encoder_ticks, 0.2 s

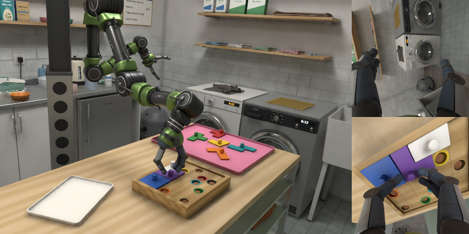R joints 67 27 68 -36 -101 -84, 235 -737 70, 6 2 -100, 98 18 6, 32, tips 0 -24 145, 12 24 146, -12 25 146. L joints 5 -8 138 -2 -106 5, 519 271 274, 88 16 -44, -44 -8 -90, 126, tips 0 75 145, 12 -74 147, -12 -74 147. Torso joints 740. Base. Camera -104 -1622 548, 35 89 -29, 94 -34 7
2815,2356,2822,1635,893,1095,32,0,-24,145,12,24,146,-12,25,146,2100,1955,3618,2022,841,2100,126,0,75,145,12,-74,147,-12,-74,147,740,0,0,2048

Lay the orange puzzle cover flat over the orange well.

2797,2351,2867,1626,857,1073,34,0,-25,145,12,25,146,-12,25,147,2100,1956,3617,2022,841,2100,126,0,75,145,12,-74,147,-12,-74,147,740,0,0,2048
